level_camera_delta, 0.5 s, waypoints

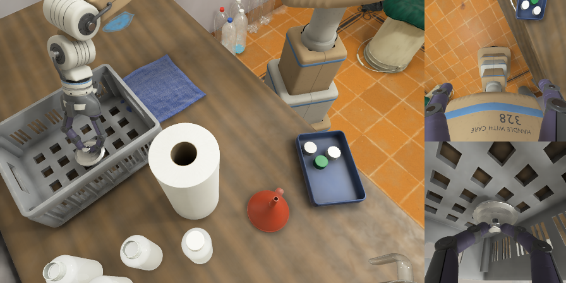R -322 620 305, -13 86 -49, 97 2 -23, 17, tips 0 -17 145, 0 16 145. L 413 307 547, 0 100 0, -98 0 -18, 126, tips 0 75 146, 0 -74 147. Camera 696, -2 89 45, 100 2 0

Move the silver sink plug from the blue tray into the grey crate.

R499535497502507497485t500513495i500481492 L501500500500500500500
